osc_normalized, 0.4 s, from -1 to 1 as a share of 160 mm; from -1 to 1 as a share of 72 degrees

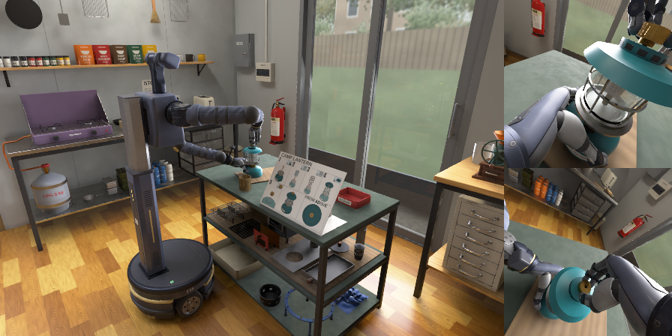R 569 -136 962, 0 -1 -100, 46 89 -1, 19, tips 14 28 124, 21 64 126, 3 60 126, -13 55 121, -28 57 110. L 563 -126 787, 43 -70 -57, -85 -53 0, 96, tips 16 20 119, 22 -110 121, 4 -112 123, -12 -110 120, -28 -102 103. Base. Camera -607 -1649 1503, 57 74 -35, 79 -61 -1

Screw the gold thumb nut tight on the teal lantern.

[-0.005, 0.003, -0.001, 0.002, 0.005, -0.393, 0.91, 0.000, 0.000, 0.000, 0.000, 0.000, 0.000, 0.000, 0.000, 0.000, 0.000, 0.000, 0.000, 0.000, 0.000, 0.000, 0.000, 0.000, 0.000, 0.000, 0.000, 0.000, -1.00, 0.000, 0.000, 0.000, 0.000, 0.000, 0.000, 0.000, 0.000, 0.000, 0.000, 0.000, 0.000, 0.000, 0.000, 0.000, 0.000, 0.000, 0.000]
